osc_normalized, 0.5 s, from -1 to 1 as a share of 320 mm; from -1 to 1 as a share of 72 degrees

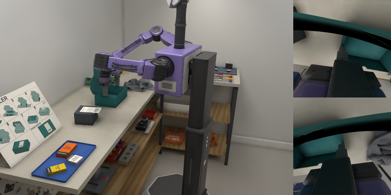R 557 -100 92, 1 -4 -100, 21 -98 4, 0. L 512 115 91, -1 4 -100, 22 -98 -4, 0. Base. Camera -544 1547 768, 43 -82 -37, -88 -47 1

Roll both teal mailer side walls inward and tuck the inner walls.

[-0.001, 0.000, -0.054, 0.000, 0.000, 0.000, 1.00, 0.000, -0.001, -0.054, 0.000, 0.000, 0.000, 1.00, 0.000, 0.000, 0.000]
